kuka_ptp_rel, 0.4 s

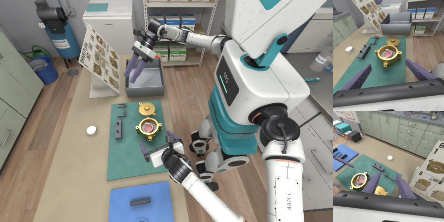R joints 68 50 -47 112 -105 75 24, 553 -143 1108, 53 46 -71, 55 -83 -13, 57. L joints 64 73 -81 124 -81 32 -30, 428 122 966, 31 -74 -60, -92 -40 1, 128. Torso joints 391. Base. Camera 419 445 1615, -6 -60 -80, -100 5 4

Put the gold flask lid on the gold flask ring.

R: PTP_REL {A1 0.81, A2 -8.10, A3 -8.76, A4 4.42, A5 -15.07, A6 11.12, A7 23.49}
L: PTP_REL {A1 -1.74, A2 1.16, A3 0.77, A4 -0.89, A5 5.75, A6 -1.13, A7 -7.81}
